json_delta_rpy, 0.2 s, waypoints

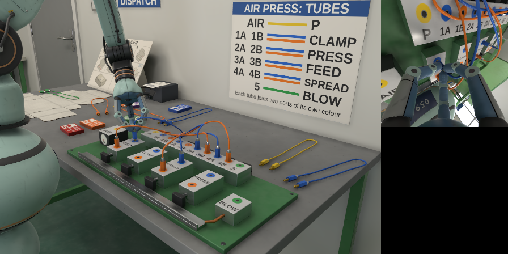R 287 -136 75, -35 -50 -79, -57 -56 61, 7, tips 0 -16 147, 9 2 143, -9 3 142. Base. Camera -382 -778 406, 78 52 -34, 55 -83 0

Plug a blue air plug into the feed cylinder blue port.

{"arm": {"position": {"x": -1.1, "y": -1.9, "z": -8.0}, "grip": 0.00, "thumb": {"thumb_x": 0.0, "thumb_y": 0.1, "thumb_z": 0.0}, "index": {"index_x": -14.9, "index_y": -2.1, "index_z": -8.4}, "middle": {"middle_x": 14.8, "middle_y": -4.2, "middle_z": -9.3}}, "base": {"forward": -0.1, "left": -0.1, "turn_left": 0.0}}
